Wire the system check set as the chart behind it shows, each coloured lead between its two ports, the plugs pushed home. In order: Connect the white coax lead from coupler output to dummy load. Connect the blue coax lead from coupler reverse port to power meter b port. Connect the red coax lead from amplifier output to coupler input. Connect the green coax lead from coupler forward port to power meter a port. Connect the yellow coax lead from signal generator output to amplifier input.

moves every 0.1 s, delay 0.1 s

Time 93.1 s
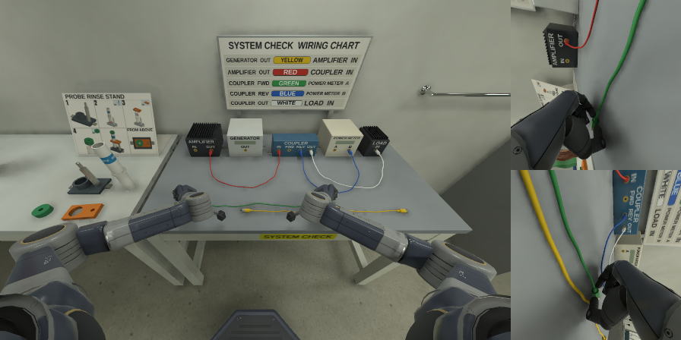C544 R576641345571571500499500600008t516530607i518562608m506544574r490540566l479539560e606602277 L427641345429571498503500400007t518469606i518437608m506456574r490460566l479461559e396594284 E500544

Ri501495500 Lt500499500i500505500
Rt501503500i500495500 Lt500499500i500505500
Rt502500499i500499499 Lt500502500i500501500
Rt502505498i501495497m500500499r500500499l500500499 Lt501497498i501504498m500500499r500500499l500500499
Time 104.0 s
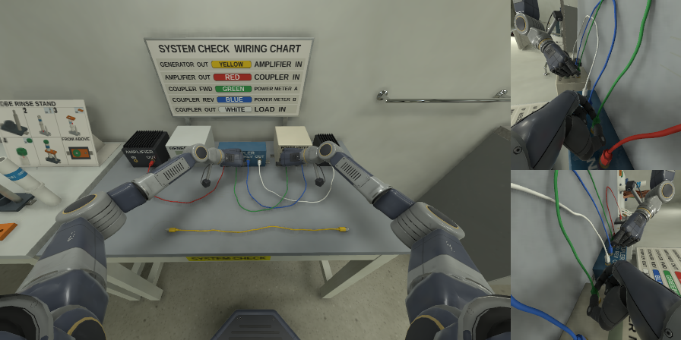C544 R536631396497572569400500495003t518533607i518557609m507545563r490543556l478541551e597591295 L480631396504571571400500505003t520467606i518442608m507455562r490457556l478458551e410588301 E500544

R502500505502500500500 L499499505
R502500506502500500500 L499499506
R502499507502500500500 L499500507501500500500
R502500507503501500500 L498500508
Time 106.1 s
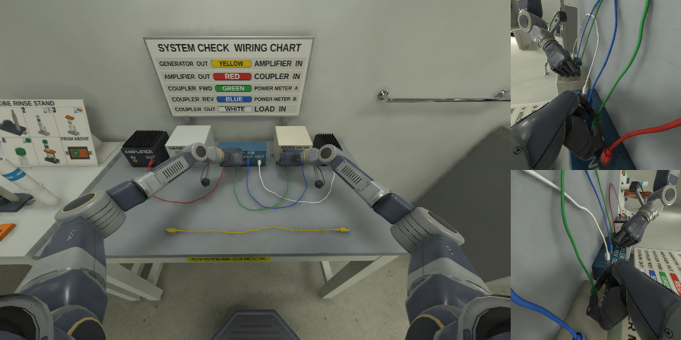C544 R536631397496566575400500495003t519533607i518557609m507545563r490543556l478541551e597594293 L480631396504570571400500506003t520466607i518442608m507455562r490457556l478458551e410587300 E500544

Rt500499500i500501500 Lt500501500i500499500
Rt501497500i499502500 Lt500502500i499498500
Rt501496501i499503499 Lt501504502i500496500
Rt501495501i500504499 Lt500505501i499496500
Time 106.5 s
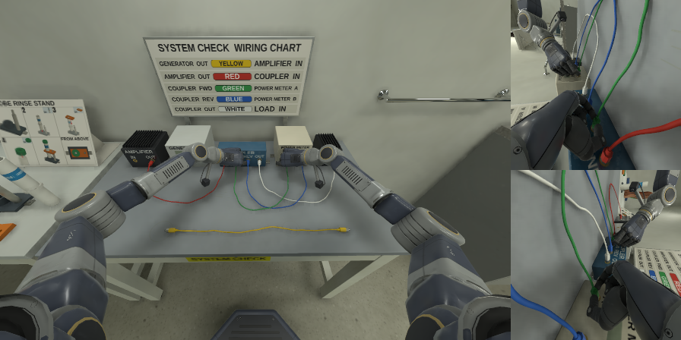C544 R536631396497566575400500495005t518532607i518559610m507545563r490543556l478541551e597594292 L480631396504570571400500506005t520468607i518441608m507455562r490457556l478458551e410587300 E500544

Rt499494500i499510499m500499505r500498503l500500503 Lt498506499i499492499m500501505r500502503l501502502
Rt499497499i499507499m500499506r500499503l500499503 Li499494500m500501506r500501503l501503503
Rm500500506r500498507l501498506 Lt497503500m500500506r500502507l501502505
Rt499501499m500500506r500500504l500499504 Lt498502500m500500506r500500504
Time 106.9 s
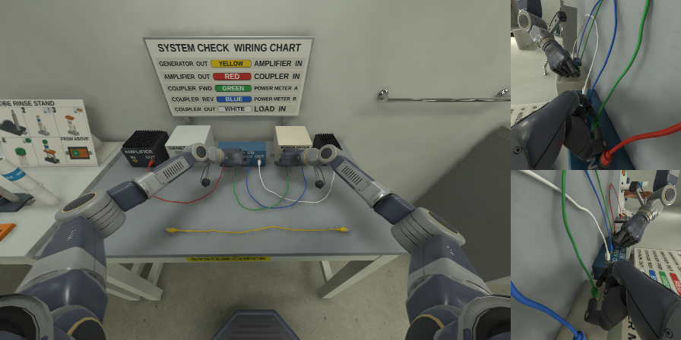C544 R536631396497566575400500495015t518526607i517567608m507544567r490542558l478541553e597594292 L480631396504571571400500506013t519473606i517434608m507456566r490458558l478460553e410587300 E500544

R499498498i500499500m500500505r500500504l500500503 L499498499t498502500m500500506r500500504
R500493496m500499504r500500502l500500502 L499493497r500500502l500500502
R500487494r500500502 L499487494
R500482491e508489499 L500482491t500500501r500500502l500500502
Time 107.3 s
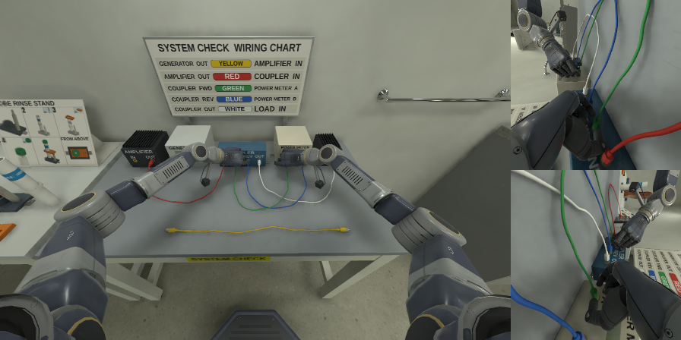C544 R536630396496567575400500495014t517526606i517567608m507544573r490541564l478540557e598594292 L480630396504570571400500505015t516474606i517433608m507456573r490459564l479461557e409586300 E500544

R499478489r500500501l501500501 L500478488t501499501r500500502
R500471485499501500500r500499501 L501472485500499500500t501499500r500501501l500500502
R500467481498502500500 L501467481500497500500r500501501e485475496
R500465479497502500500r500499501l500500501 L501464479500496500500e485469496
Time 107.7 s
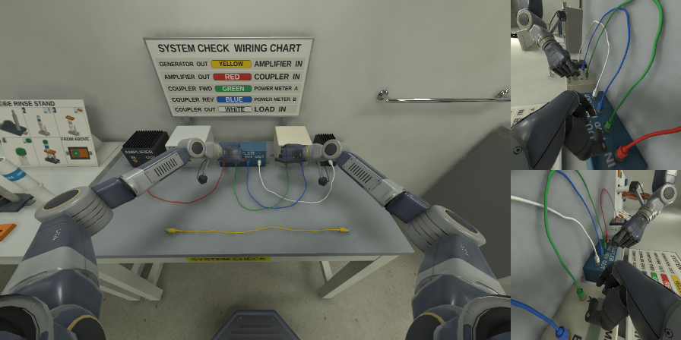C544 R536619390497567574400500496013t517527606i517567608m507543574r490541565l479539559e605586290 L480619390503570571400500504015t517474607i517433608m507456574r490459566l478461559e403577298 E500544

R500466479497502500500 L500466478500497500500e487471495
R500471483497501500500 L500472482500498500500e490477495
R500478488498501500500e506485499 L500479487499498500500
R500488493e503489500 L501488493
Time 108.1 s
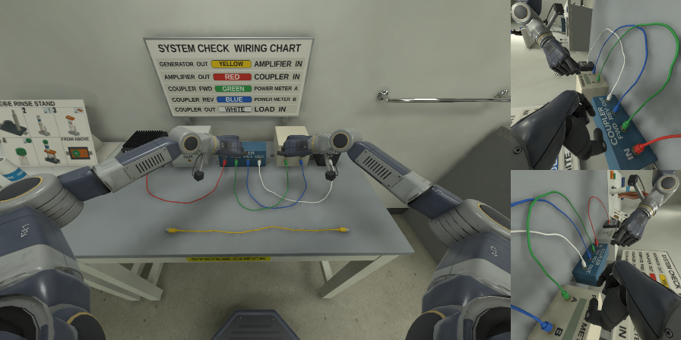C544 R537606383499570572400500498013t517527606i517567608m507543574r490540566l478539560e609579289 L480607383500570571400500500014t517474606i517433608m507456574r490460566l478461560e398568296 E500544

R499494496 L501494497
L500499498
R500499499
hold
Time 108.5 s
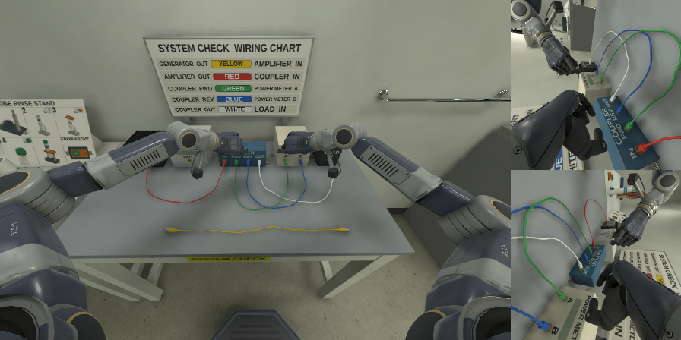C544 R537603381500570571400500499013t517527606i517567608m507543574r490540566l478539560e610576288 L480604381499571570400500499014t517474606i517433608m507456574r490460566l478461560e397565296 E500544

hold
L500499499 B499500500
B491499500
B476497500
R500497496500500500500 B461494500
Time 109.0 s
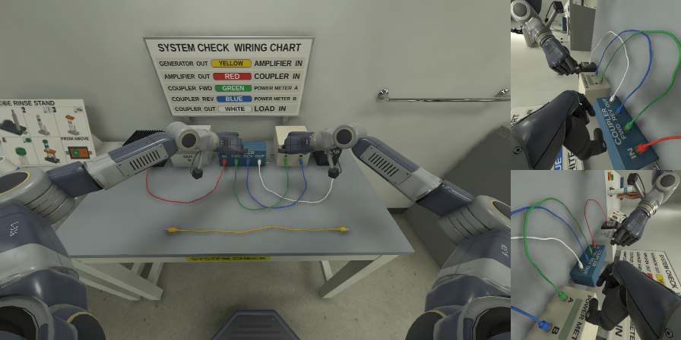C545 R537604381500571571400500499013t517527606i517567608m507543574r490540566l478539560e610576284 L480604381499571570400500499014t517474606i517433608m507456574r490460566l478461560e398565292 E500544

B452493500
B451493500
B457494500
B470496500
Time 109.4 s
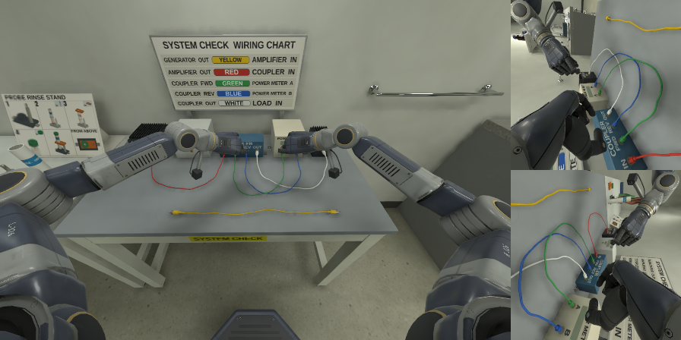C544 R537602382500570571400500499013t517527606i517567608m507543574r490540566l478539560e610576288 L480603382499570571400500499014t517474606i517433608m507456574r490460566l478461560e397565295 E500544

B487498500
hold
hold
hold
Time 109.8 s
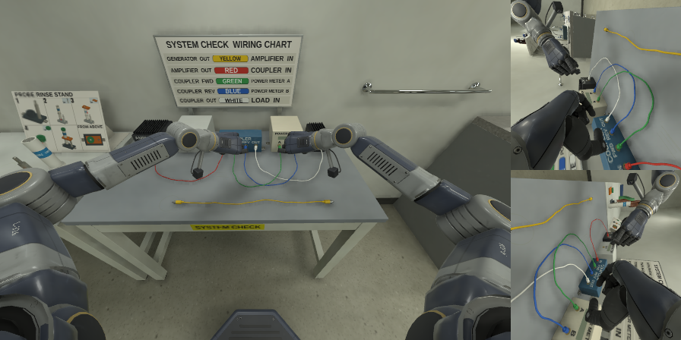C544 R537604382499571571400500499013t517527606i517567608m507543574r490540566l478539560e609577289 L480604382499571570400500499014t517474606i517433608m507456574r490460566l478461560e398565296 E500544

hold
hold
hold
hold
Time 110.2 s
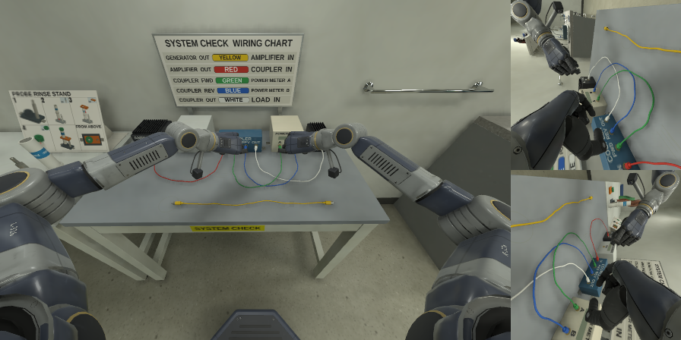C544 R537603382500571571400500499013t517527606i517567608m507543574r490540566l478539560e610576288 L480603381499571571400500499014t517474606i517433608m507456574r490460566l478461560e397565296 E500544

hold
hold
R503501493500506500500 L495501493500494500500i500501499
R506503488500512500500t500503499i500497499r500500499l501500499 L490503488500488500500t500498500i500503499r500500499l501500499
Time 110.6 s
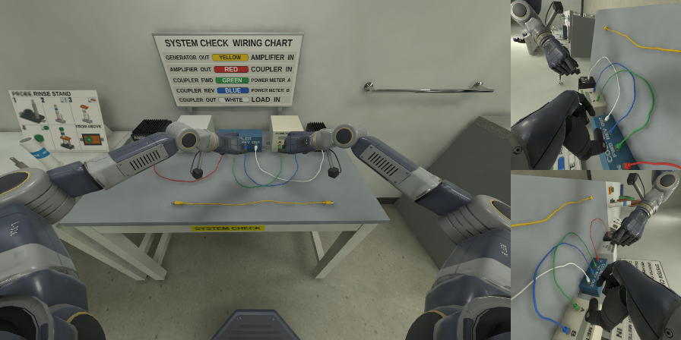C544 R537603382500571571400500499013t517527606i517567608m507543574r490540566l478539560e610576288 L480604381499571570400500499014t517474606i517433608m507456574r490460566l478461560e398565295 E500544

R508504484500516500500t500500501i500499500r501500500l501500500 L487504484500485500500t500499500i500501500r499500500l501500500
R508505482500518500500t500501500 L485505482500483500500t500498499i500502499r500500499l500500499
R508506482500518500500 L484506482500482500500t500499500i500499500r500500501l500499500
R508506483500518500500r499500500 L484506483500481500500
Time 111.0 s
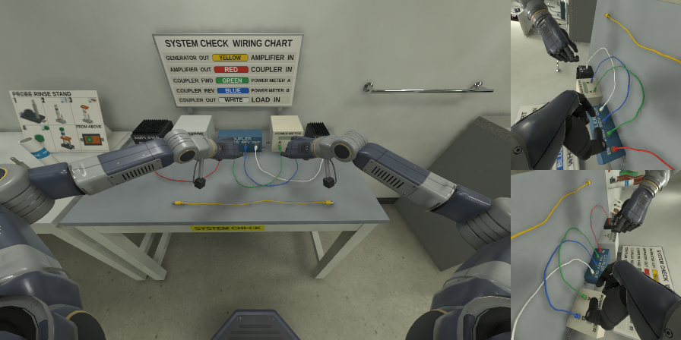C544 R540605376515571569402501521012t517528607i517566608m507543574r491540566l479539559e614573284 L474606376484571569402499478012t517472606i517434607m507456574r490460566l479461559e394559292 E500544

R508507484500519500500r499500500 L484505484501481500500t500501501i500499501
R509506484500519500500 L484505484501481500500
R509505483500519500500 L484506483500481500500l500501500
R509505483500519500500 L484505483500481500500
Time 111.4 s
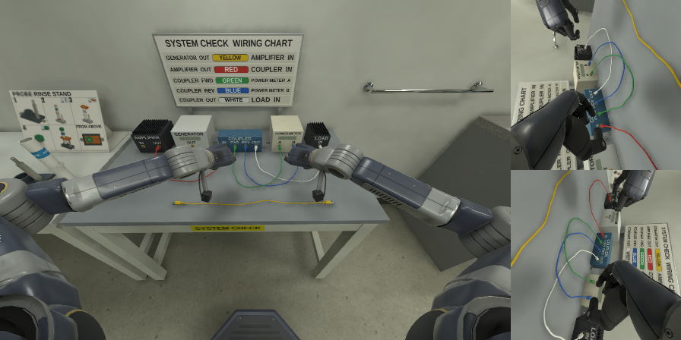C544 R545608369533571562412500547011t517528606i517566608m507543574r490540566l479539560e615577281 L467609369466571562412500452012t517472607i517433608m507456574r490460567l479460559e392566290 E500544

R508506484500519500500 L484505484500481500500e504509503
R509506484500519500500 L484506484500481500500e504506504
R509506484500519499500 L484506484500481501500
R509506484500519499500 L484506483500481501500
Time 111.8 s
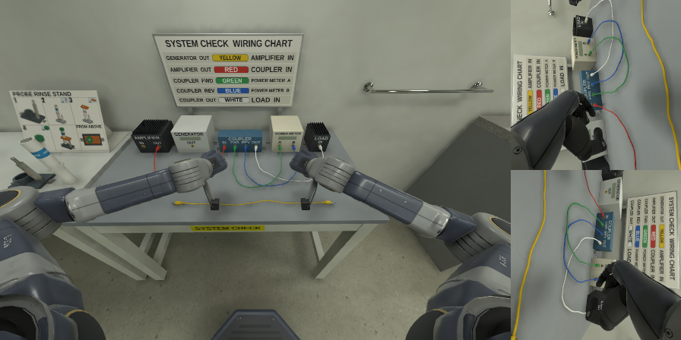C544 R550611361551571549431500572011t517528606i517566608m507543574r490540566l479539560e611584283 L458612360449571548432500427013t517472607i518433608m507456574r490460567l478461559e393572290 E500544

R509506484500519500500e488505511 L484506483500481500500
R509506484500519500500 L483506484500481500500
R509506484500519499500 L483506484500481501500
R509506484500519499500 L484506484500481501500
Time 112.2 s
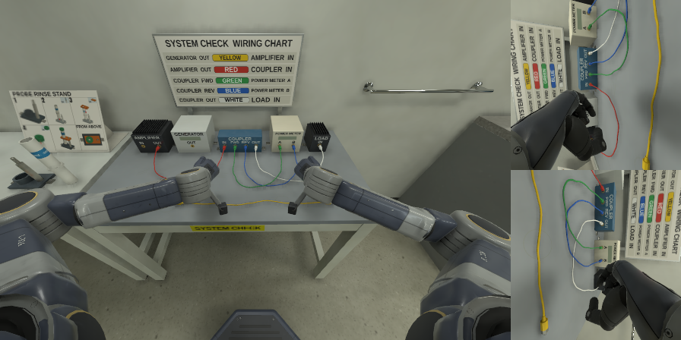C544 R555614353562571533454499589011t517528606i517566608m507543574r490540566l479539560e607588287 L450614353437571532455501411013t517472607i518433608m507456574r490460567l478461559e395576292 E500544

R510506485500519500500 L484506484500482500500e507506505
R511506485500519500500 L482506485500482500500e505505503
R512508486499519500500 L480507486499481501500e504508502
R515510488499517499500 L478510488499482501500e501509499
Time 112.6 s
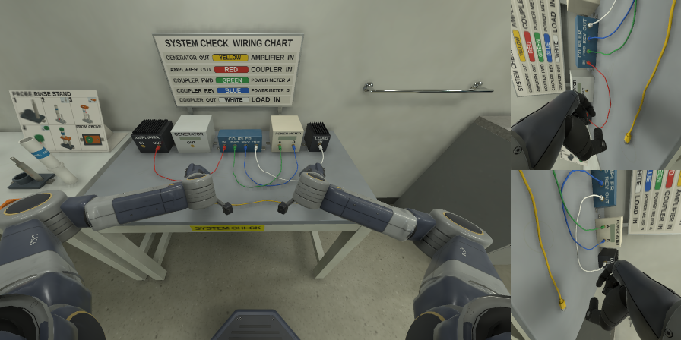C544 R559617347568571516478499597011t517528606i517566608m507543574r490540566l479539560e603590289 L443617347431571516478501402013t517472607i518433608m507456574r490460567l478461559e397578293 E500544

R523515496500514499500 L473515496500486500500e494509491
R528520503500510500500 L468519503500491500500e488508484
R526519507 L472519506500496500500e489504485
R520514507500501500500 L479514507
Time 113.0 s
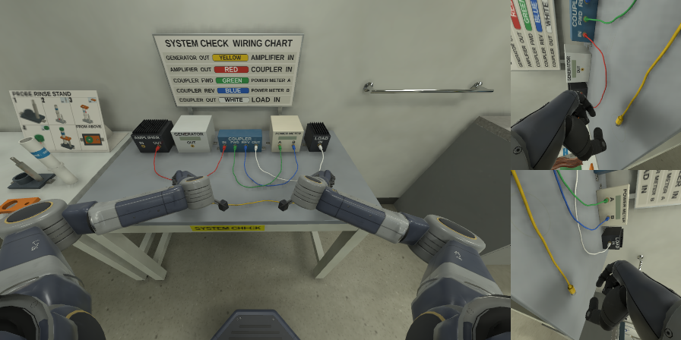C544 R570624345571571500500500600011t517528606i517566608m507543574r490540566l479539560e605594285 L430624345429571500500500400013t517472607i518433608m507456574r490460567l478461559e393582288 E500544

R512508505 L489508505
R505503502 L496503502
L499500500
hold
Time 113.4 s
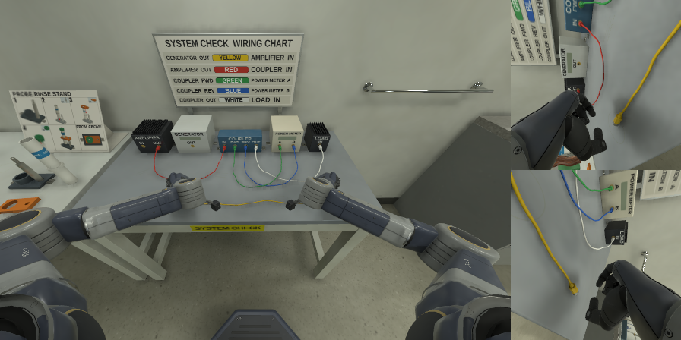C544 R574628347571571500500500600011t517528606i517566608m507543574r490540566l479539560e606595283 L426628347429571500500500400013t517472607i518433608m507456574r490460567l478461559e392582286 E500544

hold
R499508499 L500509499
R499518499e498505498 L499519499
R499525499e498507497 L498525499500499500500
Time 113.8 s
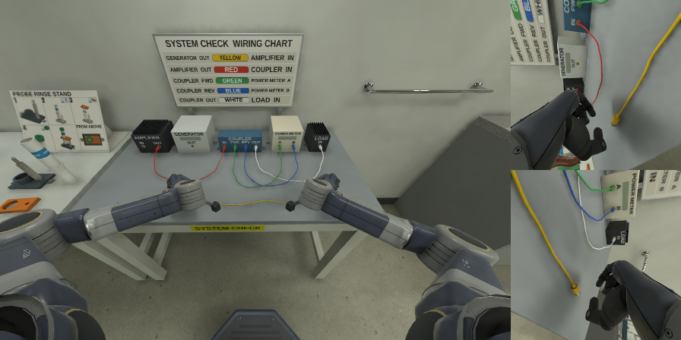C544 R574632347571571500500500600011t517528606i517566608m507543574r490540566l479539560e606596282 L425632347429571500500500400013t517472607i518433608m507456574r490460567l478461559e392584285 E500544

R499526498e497509496 L499526498
R499522498 L500521498
R500515499 L500515499
R500507499 L500507499
